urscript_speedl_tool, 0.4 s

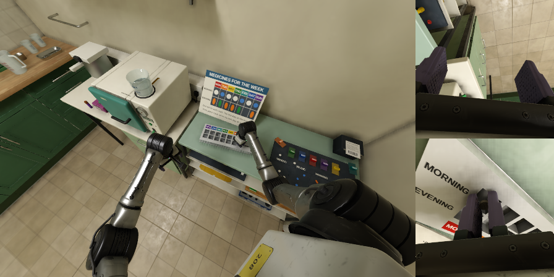R 213 792 419, 0 100 -1, -82 0 -58, 12. L -180 638 245, 0 100 0, -74 0 -67, 94. Base. Camera 1715, 0 87 50, 100 0 0

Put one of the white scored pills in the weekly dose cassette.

speedl(in_tool([-0.001, 0.000, 0.000, 0.00, 0.00, 0.00]), a=5) # right
rq_move(181) # right
speedl(in_tool([0.000, 0.000, 0.000, 0.00, 0.00, 0.00]), a=5) # left
rq_move(0) # left
set_base([0.000, 0.000, 0.000])
